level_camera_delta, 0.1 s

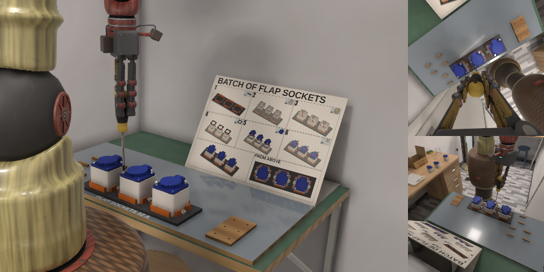R -178 302 1115, 0 100 0, 44 0 -90, 31. Camera 559, 1 31 95, 100 -5 0

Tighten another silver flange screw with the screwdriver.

R500503499500465500491
